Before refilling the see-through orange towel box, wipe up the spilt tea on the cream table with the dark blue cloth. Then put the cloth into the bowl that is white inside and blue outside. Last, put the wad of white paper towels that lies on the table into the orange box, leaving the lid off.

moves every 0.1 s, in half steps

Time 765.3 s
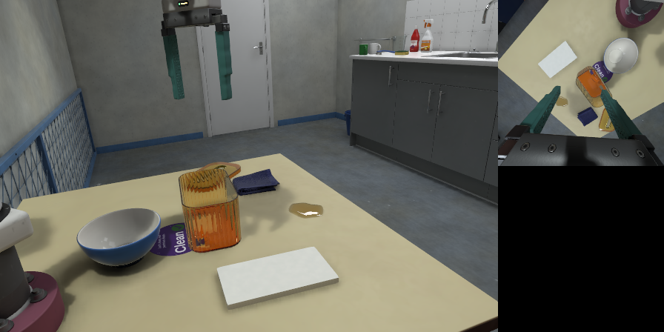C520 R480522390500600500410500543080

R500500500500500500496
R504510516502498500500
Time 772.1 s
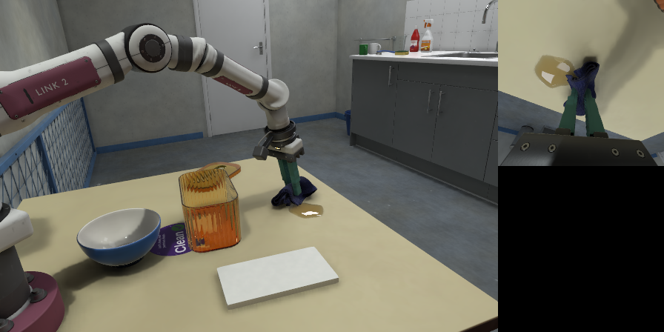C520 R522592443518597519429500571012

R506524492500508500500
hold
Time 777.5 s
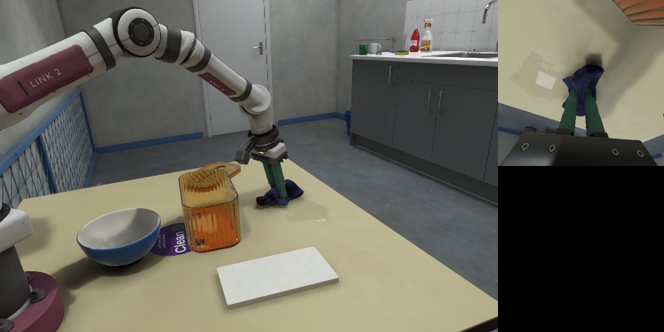C520 R513593444519596518431501572012

R497450503
R499420502
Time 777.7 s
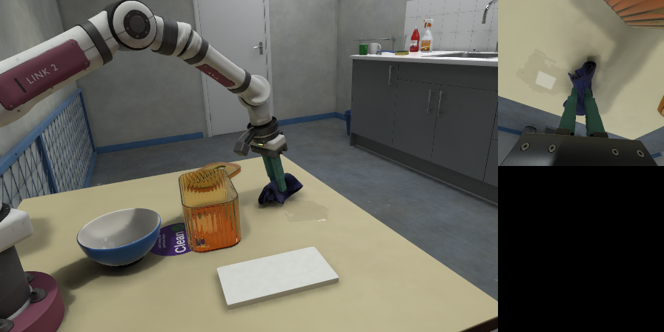C520 R513589444519597518431500572012

R498402500
R492390494499500502500
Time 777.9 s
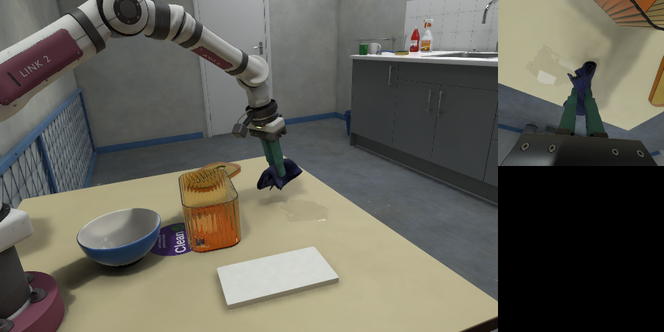C520 R513576444519596518431500572012

R481394488497500503500
R463406474495498505500
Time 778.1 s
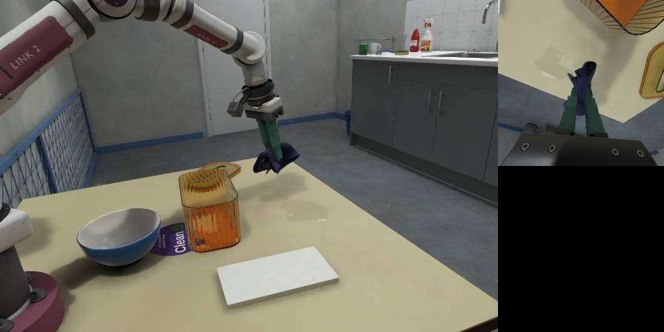C520 R511568443518597517431500572012

R443422461494496508500
R425446447490494511500
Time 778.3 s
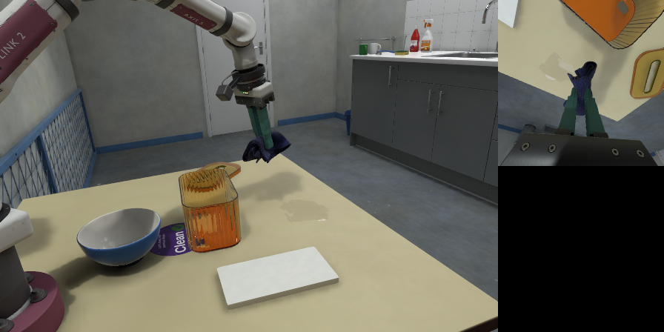C520 R504558438516597516429500570012

R413468441488494511500
R406488437486492512500
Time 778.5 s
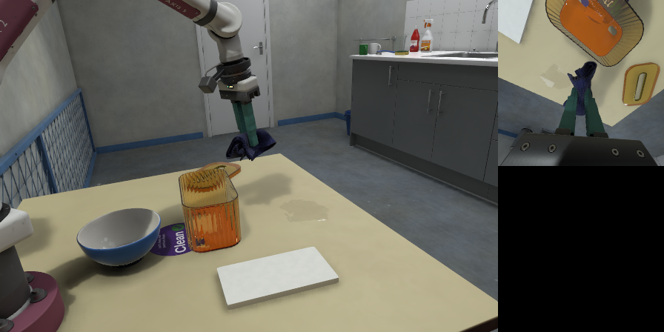C520 R495555432512598513427500569012

R403496434484492512500
R405500433485492514500
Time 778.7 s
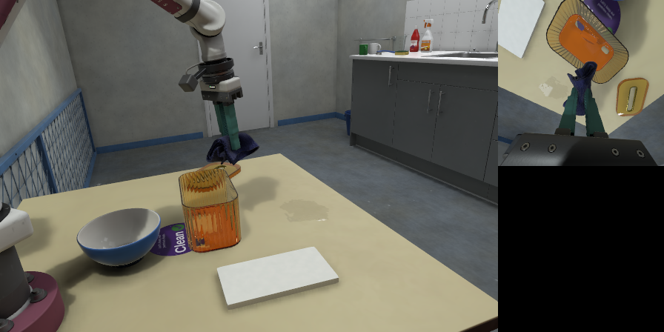C520 R485555426508599509426501567012

R405502433487492514500
R403502434486492512500
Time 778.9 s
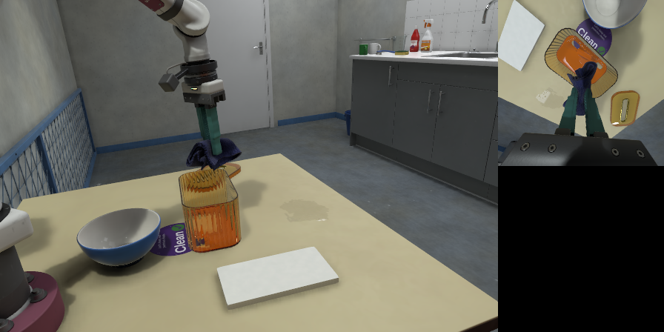C520 R476555419504600505424500565012

R403502434484492512500
R405500435484490512500
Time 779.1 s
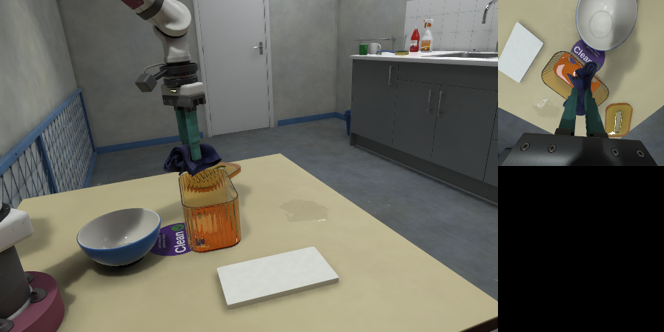C520 R466555413501600500422501563012

R408500436486490512500
R420500446488492509500
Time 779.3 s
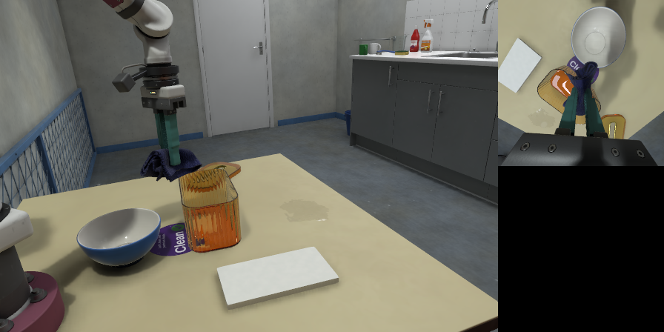C520 R459555408499600497421501561012

R442502459490494509500
R468502477
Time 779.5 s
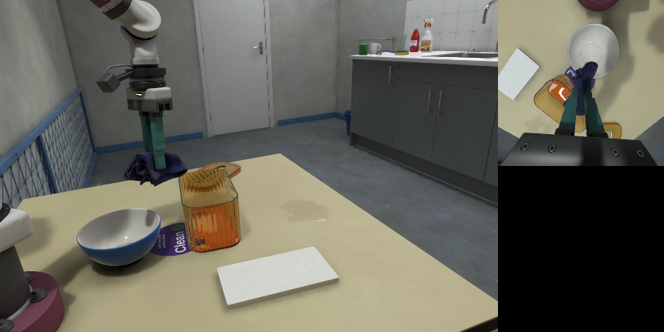C520 R453555404496600494420501560012

hold
R498500499
